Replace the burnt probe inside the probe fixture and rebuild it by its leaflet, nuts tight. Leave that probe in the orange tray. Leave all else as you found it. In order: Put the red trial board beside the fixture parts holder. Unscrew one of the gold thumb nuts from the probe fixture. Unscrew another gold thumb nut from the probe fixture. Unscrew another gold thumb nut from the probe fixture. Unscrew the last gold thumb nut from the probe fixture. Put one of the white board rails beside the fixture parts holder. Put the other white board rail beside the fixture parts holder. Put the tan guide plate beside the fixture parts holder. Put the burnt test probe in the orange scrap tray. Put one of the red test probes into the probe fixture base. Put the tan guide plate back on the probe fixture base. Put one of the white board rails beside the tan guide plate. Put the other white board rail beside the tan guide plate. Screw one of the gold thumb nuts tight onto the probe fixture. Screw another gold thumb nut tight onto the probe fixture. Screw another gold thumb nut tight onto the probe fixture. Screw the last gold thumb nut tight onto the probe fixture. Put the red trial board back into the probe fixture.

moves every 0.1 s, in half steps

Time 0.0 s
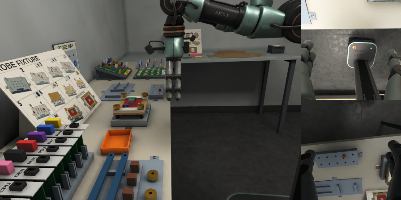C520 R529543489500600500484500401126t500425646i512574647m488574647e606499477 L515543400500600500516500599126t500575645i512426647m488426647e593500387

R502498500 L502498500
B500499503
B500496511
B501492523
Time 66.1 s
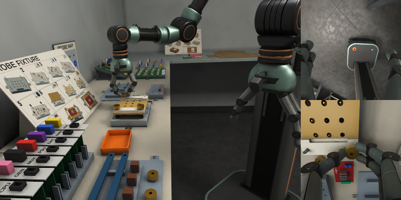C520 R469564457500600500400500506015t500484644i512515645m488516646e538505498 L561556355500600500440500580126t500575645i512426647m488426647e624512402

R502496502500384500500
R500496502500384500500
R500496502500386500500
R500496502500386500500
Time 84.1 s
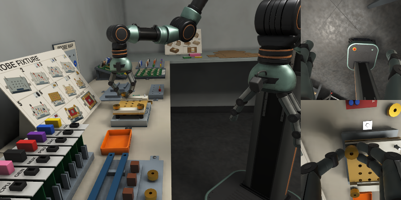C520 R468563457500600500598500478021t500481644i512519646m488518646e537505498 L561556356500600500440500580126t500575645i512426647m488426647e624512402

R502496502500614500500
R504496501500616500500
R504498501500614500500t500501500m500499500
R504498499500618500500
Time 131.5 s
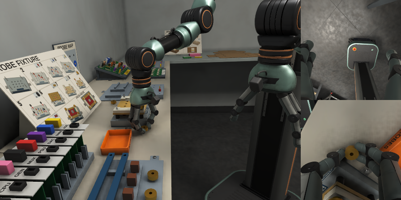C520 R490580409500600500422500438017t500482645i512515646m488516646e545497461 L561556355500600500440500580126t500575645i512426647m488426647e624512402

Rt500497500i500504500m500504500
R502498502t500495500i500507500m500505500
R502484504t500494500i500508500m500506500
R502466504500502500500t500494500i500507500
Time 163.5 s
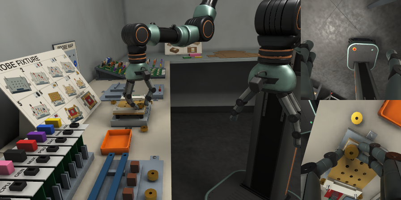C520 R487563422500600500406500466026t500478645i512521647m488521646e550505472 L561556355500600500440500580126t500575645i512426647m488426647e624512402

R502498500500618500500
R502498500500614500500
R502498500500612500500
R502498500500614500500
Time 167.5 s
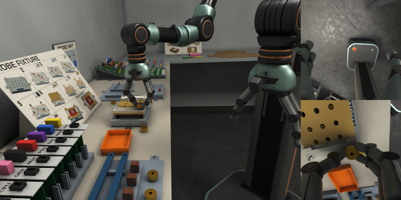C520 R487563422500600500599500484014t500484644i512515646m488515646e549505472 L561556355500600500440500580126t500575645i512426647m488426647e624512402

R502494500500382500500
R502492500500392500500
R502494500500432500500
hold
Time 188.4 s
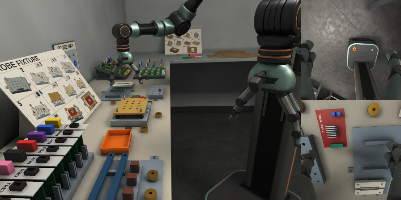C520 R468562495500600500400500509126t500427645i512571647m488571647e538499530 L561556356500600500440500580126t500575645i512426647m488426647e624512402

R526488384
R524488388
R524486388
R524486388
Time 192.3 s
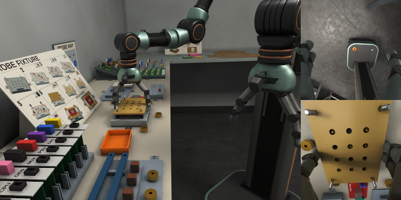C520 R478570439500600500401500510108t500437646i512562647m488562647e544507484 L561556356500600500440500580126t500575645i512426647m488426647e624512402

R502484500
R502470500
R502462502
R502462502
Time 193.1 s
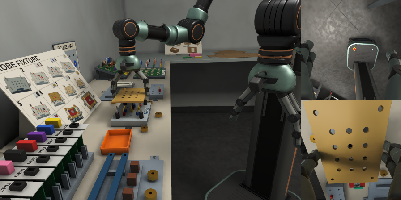C520 R477558441500600500401500510108t500437646i512562647m488562647e543507487 L561556355500600500440500580126t500575645i512426647m488426647e624512402

R478474577
R472494594
R467506603
R467508603
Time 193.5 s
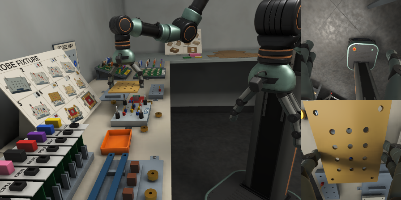C520 R471556460500600500401500510108t500437646i512562647m488562647e538505503 L561556356500600500440500580126t500575645i512426647m488426647e624512402

R470508599
R470508599
R470508601
R469508603
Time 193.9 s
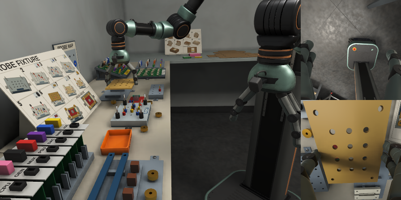C520 R464558481501600500401501510108t500437646i512562647m488562647e534501519 L561556356500600500440500580126t500575645i512426647m488426647e624512402

R469508603
R468510599
R471524592
R476542582
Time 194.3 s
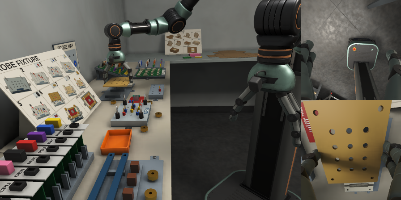C520 R457562503501600500401501510108t500437646i512562647m488562647e531494529 L561556356500600500440500580126t500575645i512426647m488426647e624512402

R485558556
R494562529
R499546508500498502500
R502524502
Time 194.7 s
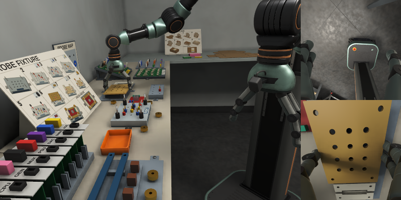C520 R454575511501600500400501510108t500437646i512562647m488562647e529494526 L561556356500600500440500580126t500575645i512426647m488426647e624512402

R502512500
R504510499
R504504499
R504500499
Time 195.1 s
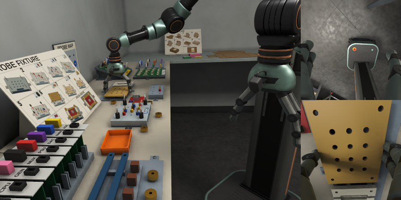C520 R454577511500600500400500509108t500437646i512562647m488562647e529495525 L561556356500600500440500580126t500575645i512426647m488426647e624512402

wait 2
Rt500512502i500491502m500490502
Rt500501500i500500501m500500501
Rt500499500i500502500m500502500
Rt500497500i500502500m500502500
Rt500496500i500503500m500503500
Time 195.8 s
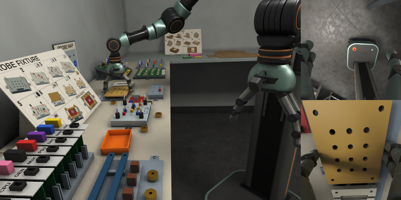C520 R454578511500600500400500509114t500434646i512565647m488565647e529495524 L561556356500600500440500580126t500575645i512426647m488426647e624512402

R504496499t500494500i500506500m500506500
R504480499i500505500m500504500
R502466500m500503500
R502472500
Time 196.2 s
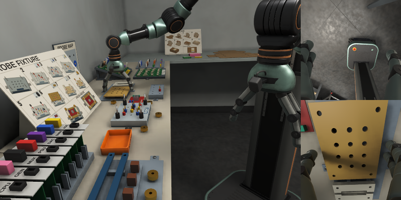C520 R454574511500600500400500509124t500428645i512570647m488570647e530494526 L561556356500600500440500580126t500575645i512426647m488426647e624512402

hold
R504496499i500500499
hold
Rt500501500
R504492498500498500500t500505500i500497500m500497500
R507462491500488500500t500512500i500488500m500489500
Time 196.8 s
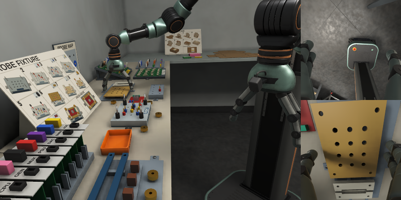C520 R454573511500600500400500509124t500429645i512570646m488570647e530494527 L561556356500600500440500580126t500575645i512426647m488426647e624512402

R509432479500470500500t500512500i500488500
R518432453500438500500t500509500i500488500m500490499
R527450430500408500500t500506500i500489500m500490499
R534472415500390500500t500504500i500488500m500489500
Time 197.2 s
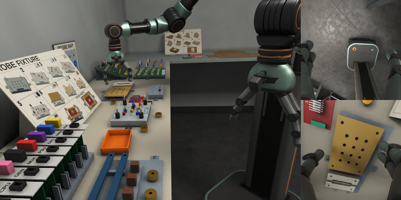C520 R457562504500600500403500476099t500441646i512557647m488558647e532494530 L561556356500600500440500580126t500575645i512426647m488426647e624512402

R532486415500390500500t500505500i500488500m500488500
R531490413500386500500t500506500i500488500m500488500
R530490418500388500500t500508500i500488500m500488500
R532492417500388500500t500509500i500488500m500488500
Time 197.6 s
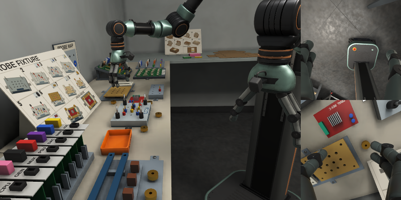C520 R464559483500600500461500408076t500449646i512541647m488543647e534500520 L561556356500600500440500580126t500575645i512426647m488426647e624512402

R532492415500388500500t500509500i500488500m500488500
R532492415500388500500t500509500i500488500m500488500
R532492417500388500500t500508500i500488500m500488500
R532492417500388500500t500511500i500488500m500488500
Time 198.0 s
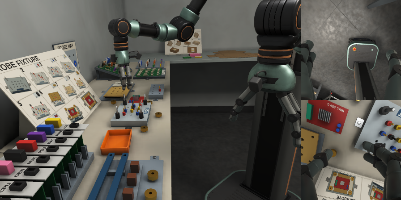C520 R470558465500600500541500409052t500459646i512527647m488529647e538505507 L561556356500600500440500580126t500575645i512426647m488426647e624512402

R532494415500386500500t500512500i500488500m500488500
R530500418500388500500t500512500i500495500m500489500
R530512420500392500500t500513500i500494500m500495500
R523530441500420500500t500513500m500495500
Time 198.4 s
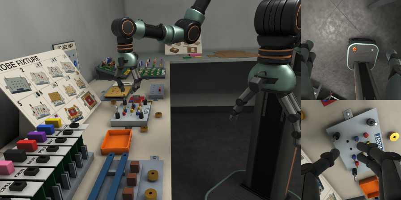C520 R476558448500600500595500468028t500472646i512518647m488517647e542507492 L561556356500600500440500580126t500575645i512426647m488426647e624512402

R516544466500450500500t500504500i500498500m500498500
R508534487498476500500t500508497i500492498m500491498
Rt500504500i500499500m500499500
Rt500510497i500494498m500494498
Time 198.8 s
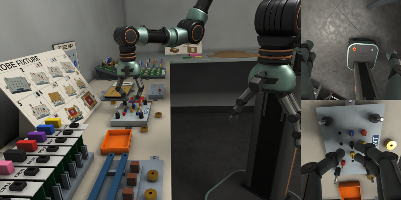C520 R478565443500600500600500490013t500482645i512512646m488512646e544507488 L561556356500600500440500580126t500575645i512426647m488426647e624512402

Rt500517493i500489495m500489495
R502500500t500501500i500500499m500501500
R500510500i500505502m500505502
R500522500500500502500
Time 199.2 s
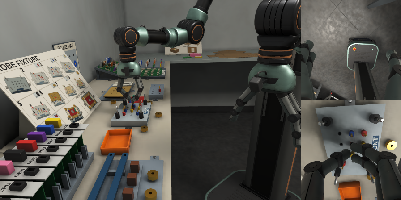C520 R478566443500600500600500490004t500489643i512509644m488510645e544507488 L561556356500600500440500580126t500575645i512426647m488426647e624512402

R500526500
R502526502t500498501
R502524502i500501500m500501500
R504522499
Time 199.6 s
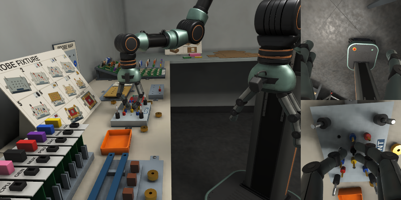C520 R477572443500600500600500490013t500484645i512514647m488514647e544507487 L561556356500600500440500580126t500575645i512426647m488426647e624512402

R502512500
R502502500
hold
hold
Rt500504500i500495500m500495500
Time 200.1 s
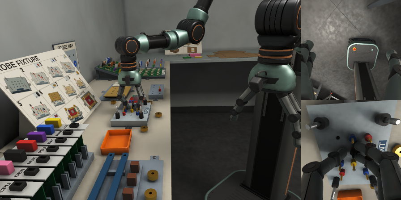C520 R477574443500600500600500490013t500484645i512514646m488514646e544507487 L561556356500600500440500580126t500575645i512426647m488426647e624512402

hold
Rt500502500
Rt500498500i500495500m500495500
Ri500495500m500495500
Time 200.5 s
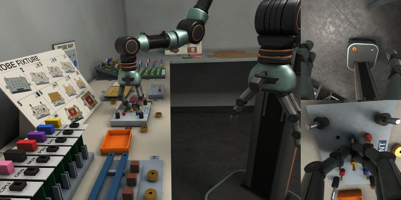C520 R477574443500600500600500490006t500487645i512510646m488510647e544507487 L561556356500600500440500580126t500575645i512426647m488426647e624512402

Rm500495500
Rt500503499i500499499m500499499
Rt500507498i500498498m500498498
Rt500509497i500496497m500496497
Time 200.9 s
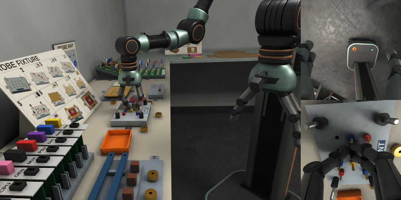C520 R478574443500600500600500490003t500487645i512508646m488507646e544507487 L561556355500600500440500580126t500575645i512426647m488426647e624512402

Ri500496498m500496498
hold
hold
R502492502
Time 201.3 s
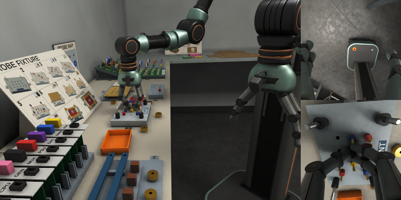C520 R477574443500600500600500490000t500490644i512508645m488506645e544507487 L561556355500600500440500580126t500575645i512426647m488426647e624512402

R502482502
R502474502
R502472502
R502464500
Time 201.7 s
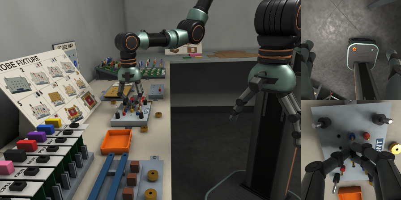C520 R477570443499600500600500490000t500490644i512508646m488506645e544507488 L561556356500600500440500580126t500575645i512426647m488426647e624512402

R502450500
R499442490498512500500
R498446472493534505500
R498460450487560508500
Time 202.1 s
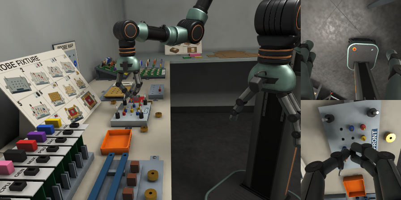C520 R477559440498600497598502479000t500490644i512508646m488506645e544507487 L561556356500600500440500580126t500575645i512426647m488426647e624512402

R497480432481582506500
R494494422474592505500
R494500420470594504500
R492502420468596500500
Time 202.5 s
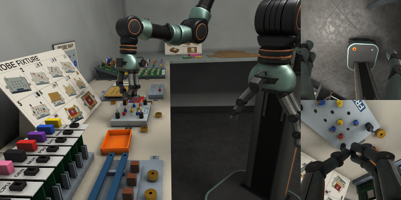C520 R475557424488598485566496425000t500490644i512508646m488506645e546507480 L561556355500600500440500580126t500575645i512426647m488426647e624512402

R494502420465596496500
R494502422463594493500
R494504420458594489500
R494506420456592487500
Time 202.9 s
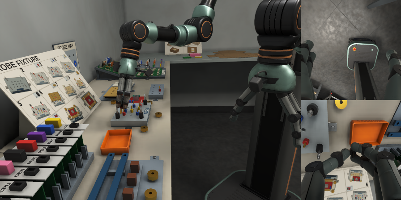C520 R473558406477593471502470404000t500490644i512508646m488506645e549505473 L561556356500600500440500580126t500575645i512426647m488426647e624512402

R494510420456590483500
R495520432460574483500
R496532454470550488500
R499530476481530492500
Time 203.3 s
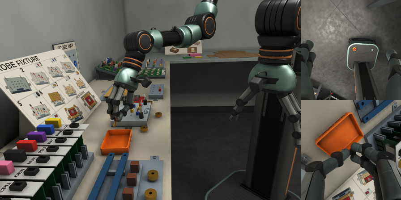C520 R471563391469586460451450429000t500490644i512508646m488506645e549502467 L561556355500600500440500580126t500575645i512426647m488426647e624512402

R501514494
hold
hold
R502498502
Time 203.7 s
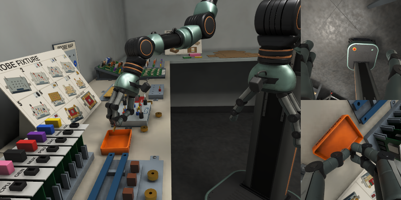C520 R471565390468585459447448433000t500490644i512508646m488506645e549502466 L561556356500600500440500580126t500575645i512426647m488426647e624512402

R502514502
R502538502
R502550502
R502546502
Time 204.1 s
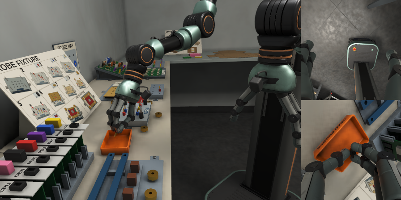C520 R471572390468585459447448433000t500490644i512508646m488506645e548501466 L561556355500600500440500580126t500575645i512426647m488426647e624512402

R502532502
hold
hold
hold
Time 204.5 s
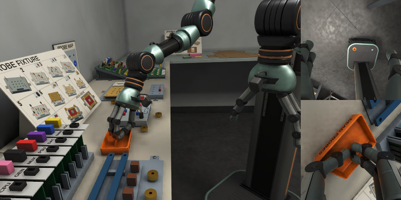C520 R471576390468585459447448433000t500490644i512508646m488506645e546500465 L561556355500600500440500580126t500575645i512426647m488426647e624512402

hold
R502498502
R500498502500502500500t500502500i500498500m500500499
Rt500497501i500503501m500505501
Rt500495502i500506501m500508502
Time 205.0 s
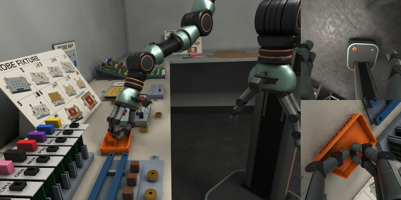C520 R471576390467585459446448434001t500489644i512509646m488507645e546500465 L561556355500600500440500580126t500575645i512426647m488426647e624512402

Rt500494501i500506500m500508501
Ri500506500m500507501
Rt500498500i500503500m500503500
Ri500501500
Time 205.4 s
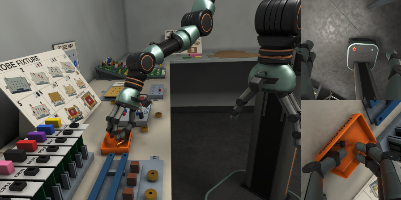C520 R471576390467585459446448434014t500484646i512515646m488515647e546500465 L561556355500600500440500580126t500575645i512426647m488426647e624512402

Ri500504500
Ri500514500
hold
Ri500515500
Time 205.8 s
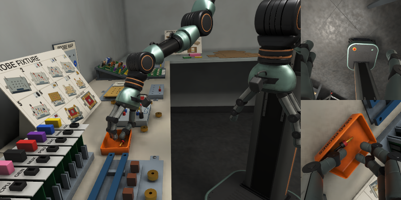C520 R471576390467585459446448434020t500484646i512526647m488515647e546500465 L561556355500600500440500580126t500575645i512426647m488426647e624512402

Ri500512500
Ri500508500
hold
hold
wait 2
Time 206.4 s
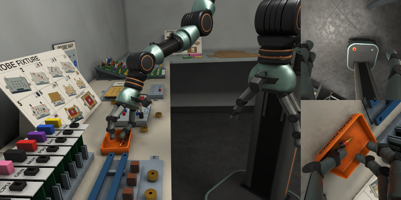C520 R471576390467585459446448434024t500484646i512536647m488515647e546500465 L561556355500600500440500580126t500575645i512426647m488426647e624512402

R502482502i500494500
R502468502i500488500
R504462501i500488500
R504460503500498502500i500488500
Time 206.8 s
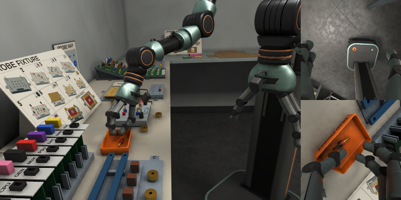C520 R471571390467585459446448434020t500484646i512527647m488515647e548501466 L561556355500600500440500580126t500575645i512426647m488426647e624512402

R508448519504490503500i500488500
R515436540511482505500t500507497i500496498m500494498
R523448570519468508500t500501500i500497500m500499500
R532470593526454511500t500503499i500498499m500498499
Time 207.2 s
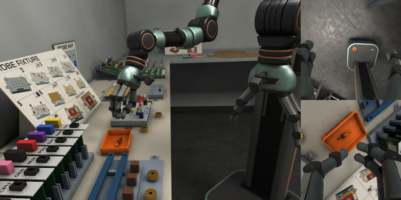C520 R474560398469587462458451423011t500487644i512518646m488512646e554507472 L561556355500600500440500580126t500575645i512426647m488426647e624512402

R536488606530448512500t500508497i500491498m500494498
R534494607530446510500t500498501i500499501m500501501
R535496604527446509500t500496501i500498501m500503501
R536496608527444509500
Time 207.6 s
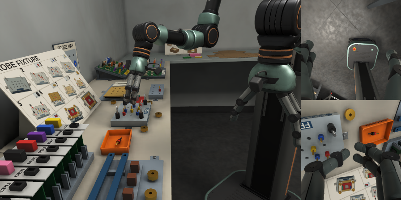C520 R481558421476592470496468405009t500488644i512515646m488512646e559513487 L561556356500600500440500580126t500575645i512426647m488426647e624512402

R536496606525444507500
R536496606525442505500
R536496608525442505500
R536496606523442503500
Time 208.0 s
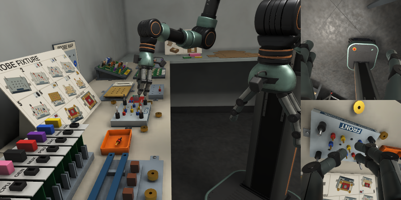C520 R489558444482596478537486408013t500484645i512515647m488515646e561515505 L561556356500600500440500580126t500575645i512426647m488426647e624512402

R536496608522440501500
R536494606520442499500
R535494604520442499500
R535496604518442498500
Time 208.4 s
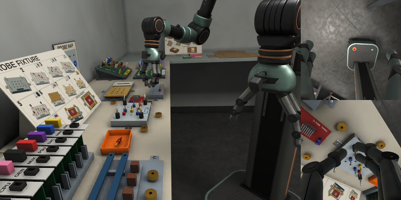C520 R497557467489598487573499432013t500484645i512515647m488515646e560510529 L561556356500600500440500580126t500575645i512426647m488426647e624512402

R538496606518440496500
R538496606516442496500
R535504604515442494500
R532514597513446492500
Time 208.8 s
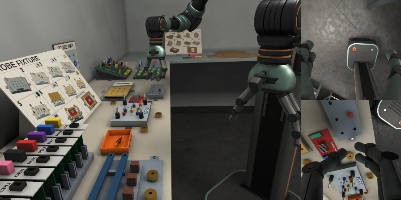C520 R503557487495600494593502464013t500484645i512514647m488515646e555492555 L561556356500600500440500580126t500575645i512426647m488426647e624512402

R525532569509460495500
R515546538506478497500
R510534517504490498500
R504510503
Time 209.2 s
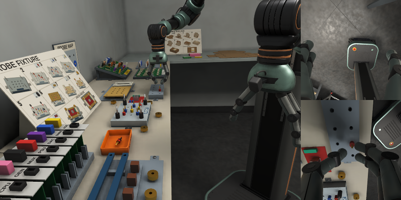C520 R508565500500600500599500490013t500484645i512514647m488515646e557487560 L561556356500600500440500580126t500575645i512426647m488426647e624512402

hold
hold
R500512500
R500526500
